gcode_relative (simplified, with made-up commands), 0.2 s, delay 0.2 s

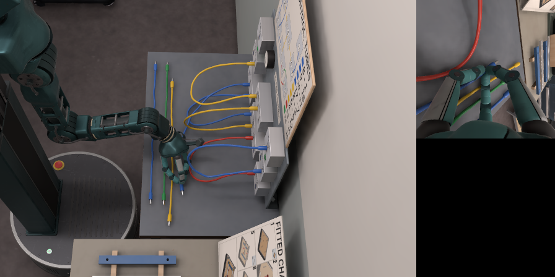R 450 -115 839, 21 -67 -72, -72 -60 35, 4, tips 0 -10 153, 7 4 153, -10 6 154. Base. Camera 426 -769 2428, 7 45 -89, 100 -3 6

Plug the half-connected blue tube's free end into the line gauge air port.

G91 G1 X-1.4 Y1.7 Z5.6 A0.2 B-0.1 C0.0 S0.0
M100 (thumb) 0.0 9.6 -4.0
M100 (index) -7.2 -3.7 -6.0
M100 (middle) 7.0 -3.6 -5.9
